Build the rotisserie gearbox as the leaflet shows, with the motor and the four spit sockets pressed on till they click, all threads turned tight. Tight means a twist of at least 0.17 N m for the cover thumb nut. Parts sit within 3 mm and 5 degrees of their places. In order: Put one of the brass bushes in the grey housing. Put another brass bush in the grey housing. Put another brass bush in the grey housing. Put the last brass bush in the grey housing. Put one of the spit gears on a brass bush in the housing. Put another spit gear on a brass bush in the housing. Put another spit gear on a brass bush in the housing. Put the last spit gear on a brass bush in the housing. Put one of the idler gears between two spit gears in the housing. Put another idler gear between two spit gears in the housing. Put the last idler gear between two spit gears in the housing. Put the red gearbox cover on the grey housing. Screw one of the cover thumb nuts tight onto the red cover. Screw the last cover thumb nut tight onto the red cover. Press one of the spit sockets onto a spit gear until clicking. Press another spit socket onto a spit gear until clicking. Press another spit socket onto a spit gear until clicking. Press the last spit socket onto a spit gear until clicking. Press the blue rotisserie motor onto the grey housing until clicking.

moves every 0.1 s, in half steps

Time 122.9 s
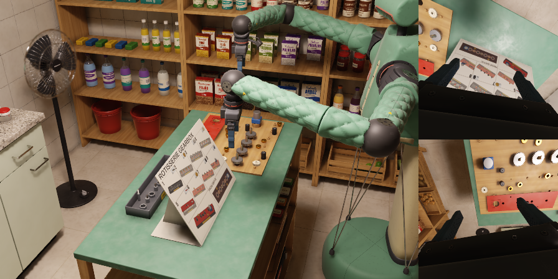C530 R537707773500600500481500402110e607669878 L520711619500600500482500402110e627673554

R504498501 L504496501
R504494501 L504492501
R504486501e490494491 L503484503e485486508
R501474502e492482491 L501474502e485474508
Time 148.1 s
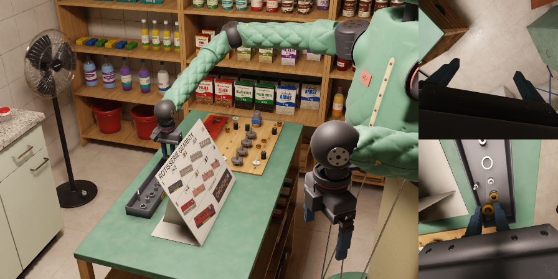C530 R455757663501600500405501532023e528657754 L555661431500600500532500405110e682624427

R453512415
R465520437
R479524465499500502500
R495516490
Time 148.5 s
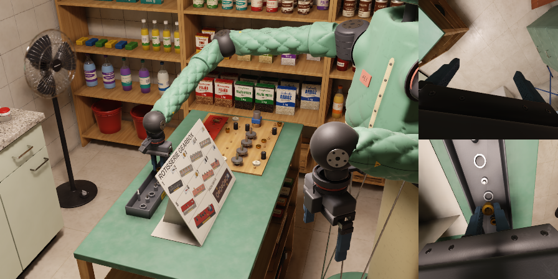C530 R446761646500600500405500532023e520661741 L555661430500600500532500405110e682624427

hold
R503498503
hold
hold
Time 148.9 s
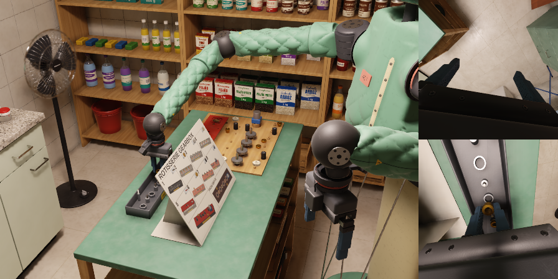C530 R446762646500600500405500532023e520662740 L556660431500600500532500405110e682624427

hold
R499498502
R499498504
R501498504
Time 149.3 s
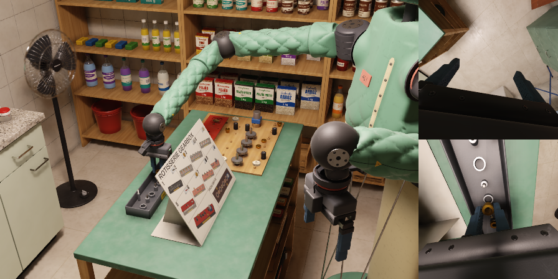C530 R446762646500600500405500532023e519662740 L555661431500600500532500405110e682624427

hold
hold
hold
R501516502
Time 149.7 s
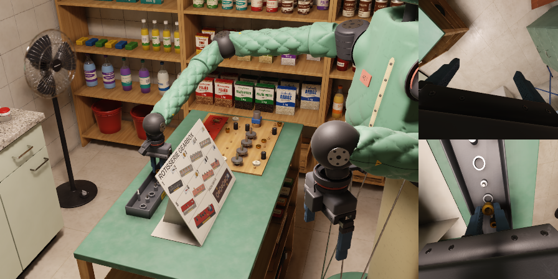C530 R446762646500600500405500532023e520662740 L555661431500600500532500405110e682624427

R501532502
R503540503
R501534502
R503526503
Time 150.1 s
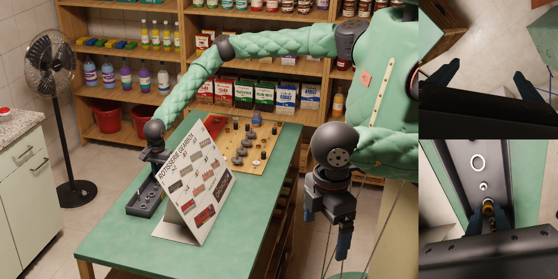C530 R446769646500600500405500532023e519666738 L555661431500600500532500405110e682624427

R501516502
R501506502
hold
hold
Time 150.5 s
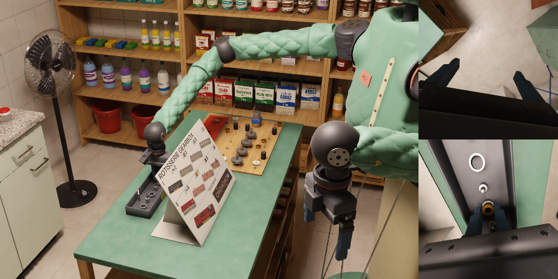C530 R446772646500600500405500532023e519667738 L555661431500600500532500405110e682624427

hold
R501506502
R501514502500500500511e490508476
R501512502
hold
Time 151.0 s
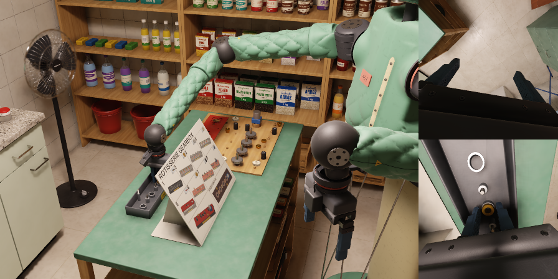C530 R446774646500600500405500532032e519667737 L555661431500600500532500405110e682624427

R503498503
R503494503
R501474502
R505450506
